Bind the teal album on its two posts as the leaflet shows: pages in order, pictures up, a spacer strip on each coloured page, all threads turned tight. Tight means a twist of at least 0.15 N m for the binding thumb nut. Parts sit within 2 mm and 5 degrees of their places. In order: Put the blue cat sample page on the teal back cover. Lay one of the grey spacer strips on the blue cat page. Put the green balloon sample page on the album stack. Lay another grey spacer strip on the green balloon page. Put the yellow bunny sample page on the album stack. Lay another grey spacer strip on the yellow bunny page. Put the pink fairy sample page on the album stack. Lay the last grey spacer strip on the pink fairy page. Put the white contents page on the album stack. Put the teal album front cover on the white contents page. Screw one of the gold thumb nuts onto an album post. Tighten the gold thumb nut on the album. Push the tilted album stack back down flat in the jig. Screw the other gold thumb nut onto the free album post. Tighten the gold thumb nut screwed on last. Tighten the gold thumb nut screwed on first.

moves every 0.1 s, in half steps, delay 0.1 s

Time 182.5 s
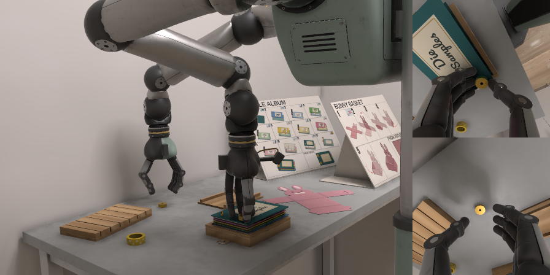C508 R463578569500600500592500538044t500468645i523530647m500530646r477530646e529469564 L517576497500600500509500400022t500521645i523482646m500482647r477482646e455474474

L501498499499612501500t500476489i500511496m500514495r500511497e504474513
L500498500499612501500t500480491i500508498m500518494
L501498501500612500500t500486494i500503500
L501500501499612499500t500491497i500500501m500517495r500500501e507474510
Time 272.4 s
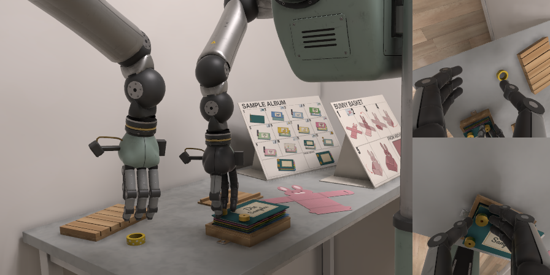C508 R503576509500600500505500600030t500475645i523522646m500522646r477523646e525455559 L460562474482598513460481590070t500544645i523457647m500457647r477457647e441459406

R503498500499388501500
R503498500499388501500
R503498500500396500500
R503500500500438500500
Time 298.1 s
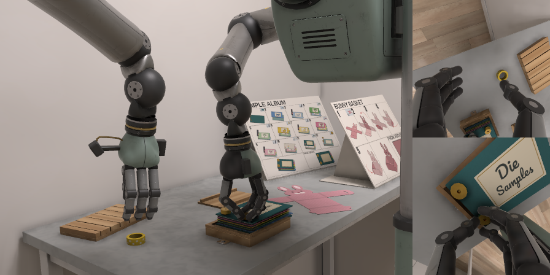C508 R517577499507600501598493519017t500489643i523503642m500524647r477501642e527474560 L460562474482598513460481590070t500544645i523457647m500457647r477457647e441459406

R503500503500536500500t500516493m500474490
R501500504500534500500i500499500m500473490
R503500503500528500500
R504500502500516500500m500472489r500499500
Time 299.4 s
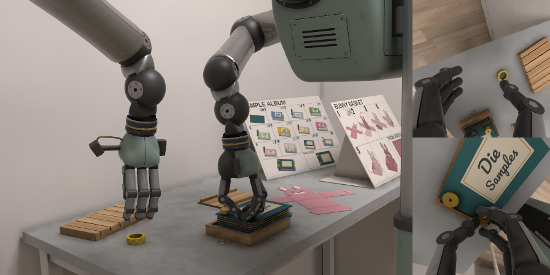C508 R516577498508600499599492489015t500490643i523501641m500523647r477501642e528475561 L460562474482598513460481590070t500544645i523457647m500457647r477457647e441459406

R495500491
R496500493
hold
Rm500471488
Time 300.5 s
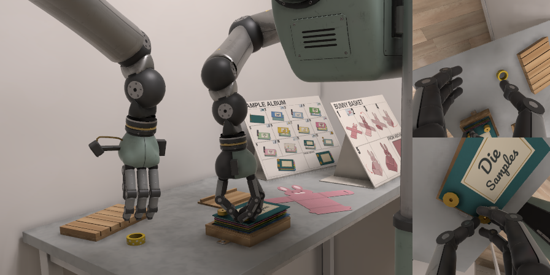C508 R514577497507600499599493489018t500489644i523501641m500525648r477501642e527475560 L460562474482598513460481590070t500544645i523457647m500457647r477457647e441459406

R503500497500498506500t500498499r500502500
R503498500500500506500t500494500i500508501m500504499r500506501
R504498499501500507500t500487501i500518504m500507499r500516503
R504500499501500507500t500485501i500522505m500510499r500520504
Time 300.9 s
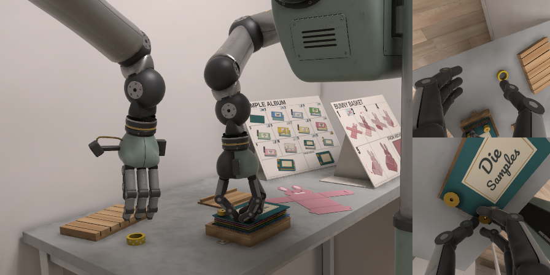C508 R514577497503600500599497490024t500486643i523504641m500527647r477505642e528475561 L460562474482598513460481590070t500544645i523457647m500457647r477457647e441459406

Rt500485502i500528506m500510500r500521504
R506500497499500501500t500486501i500534505m500509500r500519502
R503496500t500487500i500523501m500511500r500516501
R501486501t500487500i500515500m500513500r500515501
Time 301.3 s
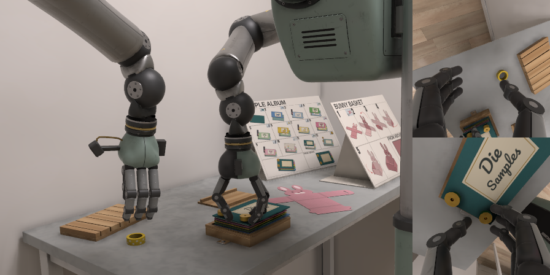C508 R514577496500600500599500490048t500471645i523529646m500536647r477526646e528475561 L460562474482598513460481590070t500544645i523457647m500457647r477457647e441459406

R501472501500500503500t500487500i500509500m500512500r500513501
R503450503500498503500t500487500i500507500m500511500r500513500e491442503
R504428507500494506500t500487500i500508500m500511500r500512500e493418504
R506410519501482518500t500488500i500508500m500509500r500511500e508414523
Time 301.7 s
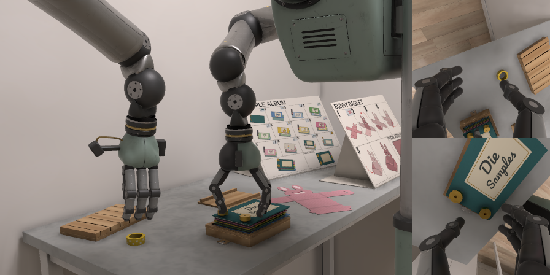C508 R514569497498600500600502491079t500455645i523546647m500552647r477544647e527464562 L460562474482598513460481590070t500544645i523457647m500457647r477457647e441459406

R510402531503468530500m500505500r500507500
R512408536503464533500i500503500m500501500
R510420531502466531500m500499500
R508444523501474524500m500498500
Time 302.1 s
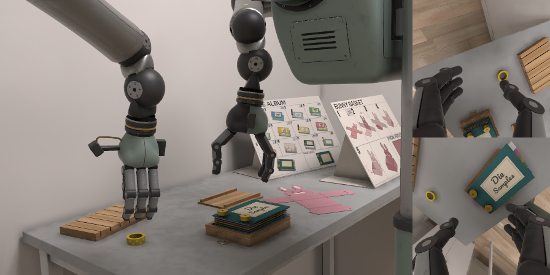C508 R515549503477597499596523514094t500446645i523553647m500558647r477552647e534448571 L460562474482598513460481590070t500544645i523457647m500457647r477457647e441460406

R505468514500486514500m500497500
R503484506501494507500m500497500
Rm500497500
R501500499m500497500
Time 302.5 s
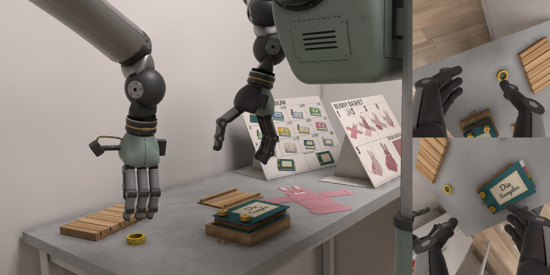C508 R516542505468595496592532524092t500446645i523553647m500555647r477553647e537445574 L460562474482598513460481590070t500544645i523457647m500457647r477457647e441460406

hold
hold
hold
hold
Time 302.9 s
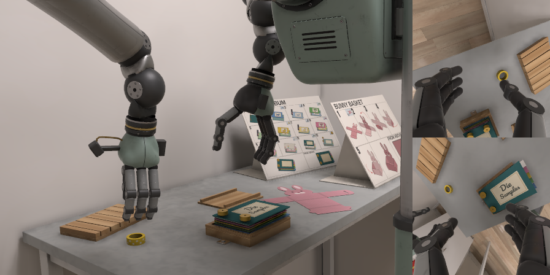C508 R516542505468595497592532523090t500446645i523553647m500553647r477553647e537445574 L460562474482598513460481590070t500544645i523457647m500457647r477457647e441460406

R503500500
hold
hold
hold
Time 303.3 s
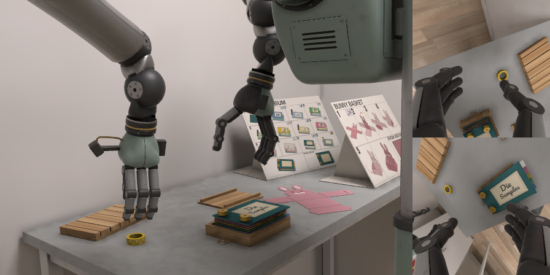C508 R516543505468595497592532523090t500446645i523553647m500553647r477553647e537445574 L460562474482598513460481590070t500544645i523457647m500457647r477457647e441460406

hold
hold
hold
hold
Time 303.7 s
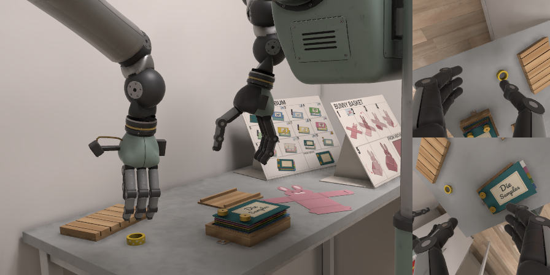C508 R516543505468595497592532523090t500446645i523553647m500553647r477553647e537445574 L460562474482598513460481590070t500544645i523457647m500457647r477457647e441460406

done
